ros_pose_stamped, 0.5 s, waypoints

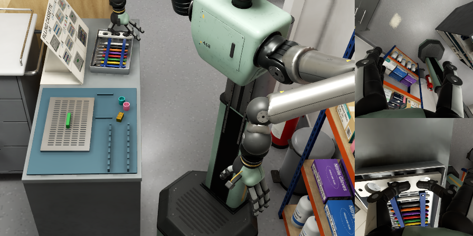R -14 -745 30, -5 4 -100, -72 69 6, 11, tips 0 -16 129, 23 104 128, 0 12 130, -23 88 141. L 422 397 351, 0 0 -100, 0 -100 0, 126, tips 0 76 145, 23 -74 147, 0 -74 147, -23 -74 147. Base. Camera 1143 795 1487, -50 -47 -73, -74 67 6
right_pose: {position: {x: -0.0137, y: -0.7448, z: 0.0303}, orientation: {x: 0.392, y: -0.920, z: -0.029, w: 0.013}}
right_gripper: {position: 0.0107}
right_thumb: {thumb_x: 0.0000, thumb_y: -0.0161, thumb_z: 0.1288}
right_index: {index_x: 0.0230, index_y: 0.1036, index_z: 0.1280}
right_middle: {middle_x: 0.0000, middle_y: 0.0123, middle_z: 0.1302}
right_ring: {ring_x: -0.0230, ring_y: 0.0876, ring_z: 0.1409}
left_pose: {position: {x: 0.4216, y: 0.3970, z: 0.3510}, orientation: {x: -1.000, y: 0.000, z: 0.001, w: 0.000}}
left_gripper: {position: 0.1261}
left_thumb: {thumb_x: 0.0000, thumb_y: 0.0757, thumb_z: 0.1449}
left_index: {index_x: 0.0230, index_y: -0.0741, index_z: 0.1465}
left_middle: {middle_x: 0.0000, middle_y: -0.0741, middle_z: 0.1465}
left_ring: {ring_x: -0.0230, ring_y: -0.0741, ring_z: 0.1465}
base: {forward: 0.0000, left: 0.0000, turn_left: 0.000}

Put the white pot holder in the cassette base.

right_pose: {position: {x: -0.0128, y: -0.7461, z: 0.0077}, orientation: {x: 0.391, y: -0.920, z: -0.027, w: 0.013}}
right_gripper: {position: 0.0000}
right_thumb: {thumb_x: 0.0000, thumb_y: -0.0022, thumb_z: 0.1197}
right_index: {index_x: 0.0230, index_y: 0.1037, index_z: 0.1280}
right_middle: {middle_x: 0.0000, middle_y: -0.0078, middle_z: 0.1180}
right_ring: {ring_x: -0.0230, ring_y: 0.0935, ring_z: 0.1363}
left_pose: {position: {x: 0.4215, y: 0.3976, z: 0.3508}, orientation: {x: -1.000, y: 0.000, z: 0.000, w: 0.000}}
